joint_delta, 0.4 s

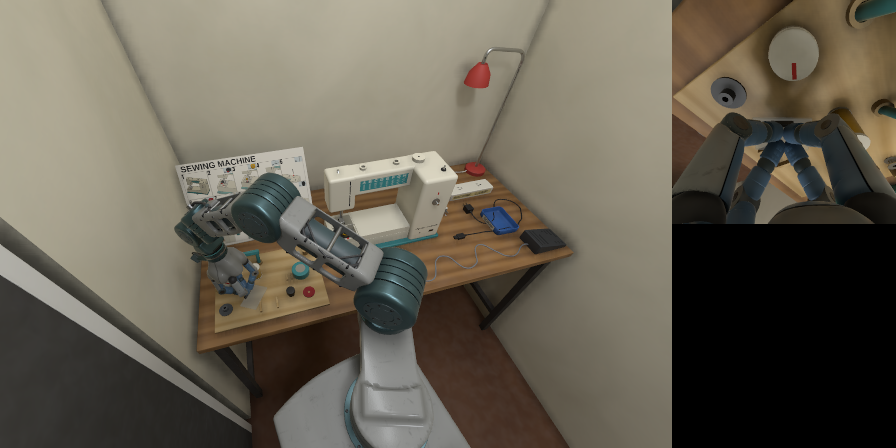R joints 28 -69 58 73 3 64 125, 528 183 769, -18 -18 -97, 6 -98 17, 8, tips 0 -14 156, 12 0 155, 0 13 155, -12 0 155. Torso joints 561. Base. Head -26 47. Camera 11 128 1533, 61 -30 -74, -44 -90 0

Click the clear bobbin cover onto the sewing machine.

R500500500500500500500492t500507497i490500494m500488493r511500494 B500500500
